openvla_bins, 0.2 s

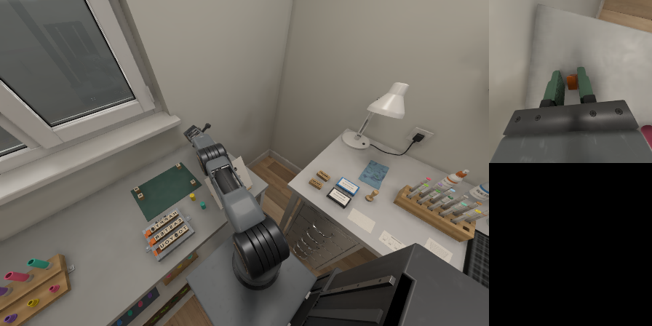R -266 -117 1044, -1 16 99, 93 37 -5, 25. Base. Camera 742, 0 -66 -75

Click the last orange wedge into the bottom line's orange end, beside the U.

128 131 131 128 128 128 21 128 128 128
